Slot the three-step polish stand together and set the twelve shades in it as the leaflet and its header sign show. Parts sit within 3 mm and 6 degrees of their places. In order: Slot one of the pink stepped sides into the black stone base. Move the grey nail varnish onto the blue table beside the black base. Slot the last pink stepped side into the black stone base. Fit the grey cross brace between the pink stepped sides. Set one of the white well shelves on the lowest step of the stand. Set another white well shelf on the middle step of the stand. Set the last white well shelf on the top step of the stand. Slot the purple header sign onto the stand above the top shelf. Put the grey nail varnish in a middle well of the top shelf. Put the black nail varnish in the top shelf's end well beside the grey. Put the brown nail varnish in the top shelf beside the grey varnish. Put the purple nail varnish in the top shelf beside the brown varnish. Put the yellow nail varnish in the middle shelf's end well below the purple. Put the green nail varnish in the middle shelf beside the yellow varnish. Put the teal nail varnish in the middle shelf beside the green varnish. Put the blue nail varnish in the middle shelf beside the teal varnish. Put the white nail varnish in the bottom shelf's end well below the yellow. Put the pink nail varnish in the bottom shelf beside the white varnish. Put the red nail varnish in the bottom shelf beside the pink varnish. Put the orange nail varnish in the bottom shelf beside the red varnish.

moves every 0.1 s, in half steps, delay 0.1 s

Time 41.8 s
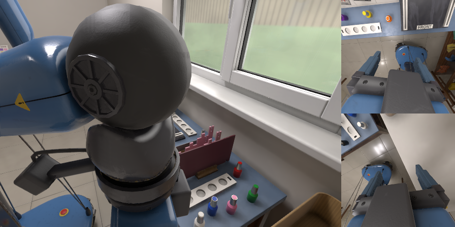C527 R498565278500600500522500403094e424520304 L436569468500600500522500403094e368533433

hold
R494502510
R487504526
R476510547
R466514565
R458518577
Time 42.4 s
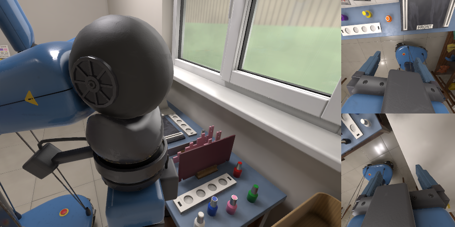C527 R494567288500600500522500403094e418524309 L436569467500600500522500403094e368533433

R455518582
R454518585
R454520585
R455520582
R456520584
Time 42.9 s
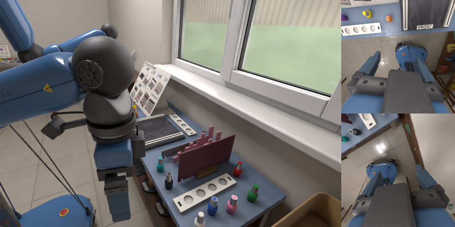C527 R481572311500600500522500403094e403531318 L436569468500600500522500403094e368533433

R456518584
R456518584
R457518580
R460518575
R469514561
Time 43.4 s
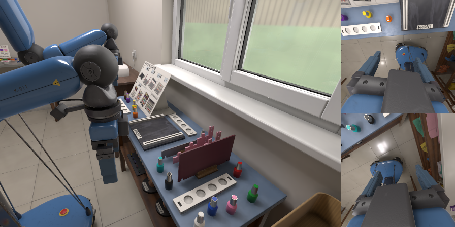C527 R470577333500600499522499402094e392534323 L436569468500600500522500403094e368533433

R479510542
R487506524
hold
hold
hold
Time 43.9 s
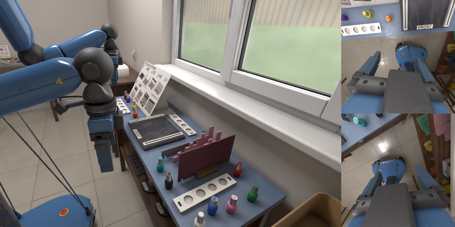C527 R466579339500600500522500403094e389534323 L436569468500600500522500403094e368533433

hold
hold
B503499502
B508498505
B513496508
R504502501 B517494510
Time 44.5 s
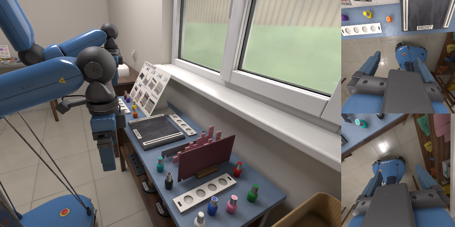C527 R469578341500600500524500403094e393534324 L437569469500600500524500403094e370533433

B522493513
B526492516
B529491518
B532490519
B534489521
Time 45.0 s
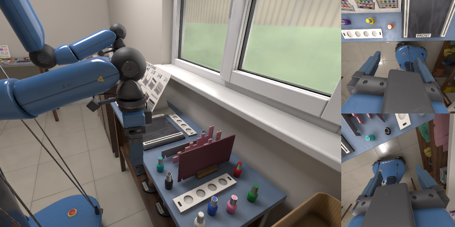C527 R487579348500600500530500404094e411534326 L447569473500600500530500404094e381533434

B536489522
B537489523
B537488523
B537488523
B536489522
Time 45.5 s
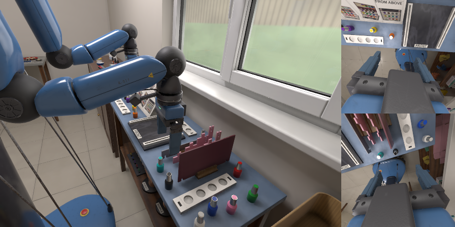C527 R509579359500600500538500407094e436534330 L459569480500600500538500407094e397533435

B534490521
B531490519
B529491517
B525492516
B521493514
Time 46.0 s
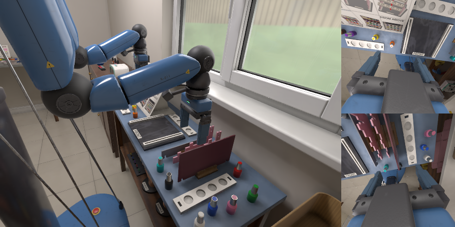C527 R527579370500600500544500410094e456534336 L468570487500600500544500410094e409533438

B517495510
B513496507
B507498505
hold
hold
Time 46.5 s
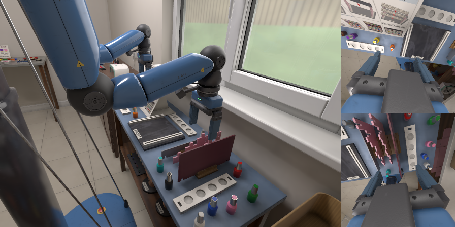C527 R534579374500600500547500412094e463534338 L471570490500600500547500412094e414533439

hold
hold
hold
hold
R502502500 L502502500
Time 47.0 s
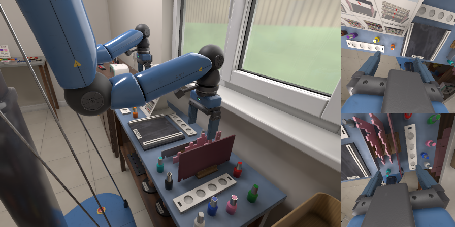C527 R533579374500600500547500412094e463534338 L471569490500600500547500412094e413533439

R500510500e500510500 L500510500e500510500
R498524500e500526500 L498524500e500526500
R498536500e500538500 L498536500e500538500
R500548500e498542500 L500548500e498542499
R500552500e498542499 L500550500e498542499
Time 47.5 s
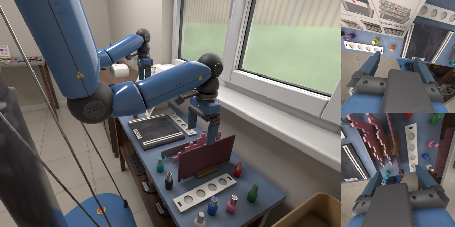C527 R533587374500600500547500412094e463541338 L471578490500600500547500412094e413541439

R500546500e498542500 L500546500e498542499
R500540500e500542500 L500542500e500542500
R500538498e500542500 L500540498e500542500
R500538498e500542500 L500538498e500542500
R498534500e500542500 L500534500e500540502
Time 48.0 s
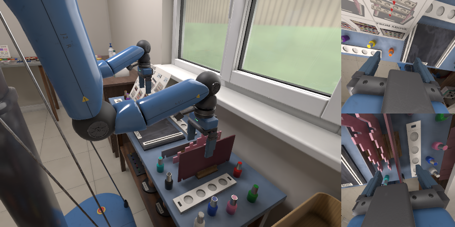C527 R533599374500600500547500412094e463553338 L471590490500600500547500412094e413552439

R500524500e502536501 L500524500e503536503
hold
R500500500
hold
hold
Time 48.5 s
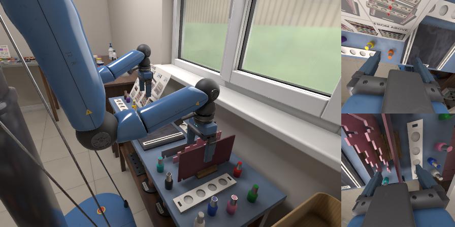C527 R533602374500600500547500412094e463557338 L471593490500600500547500412094e414557439

hold
R500482502 L486504509
R503462503501500498500 L472510521
R504444509504500491500 L454516531
R506436519507500486460 L438520541
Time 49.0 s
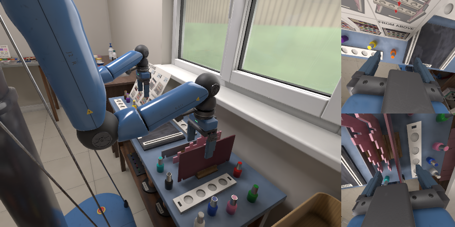C527 R534595375503600501547500412094e463557339 L465595494500600500547500412094e411557438

R511444528512500481460 L429524547
R514460536516500474460 L429524547
R518478543518500471500 L432524545
R520492549518500473500 L440520541
R519504557517498476460 L454514531
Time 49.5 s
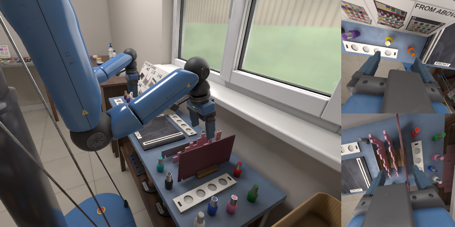C527 R538585385526595515547502412064e459558337 L447601506500600500547499412094e407557439

R519514565514498480471 L470510521
R521522571506500492500 L486506509
R519524572499500502500
R515522556493500506500
R508516535493500506500
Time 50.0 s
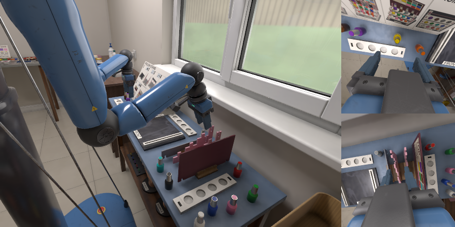C527 R543591403531593518547502412035e465557343 L443602509500600500547500412094e407557439

R504508516497500505500
hold
hold
hold
hold
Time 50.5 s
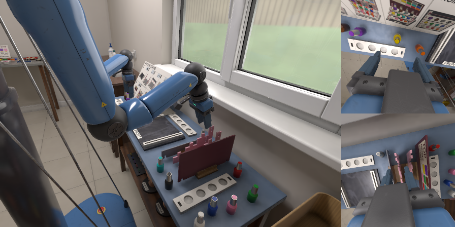C527 R543592405529594517547501412035e467556345 L443602509500600500547500412094e407557439

hold
R498520500
R498542500498500500500
R498558500
R498562500
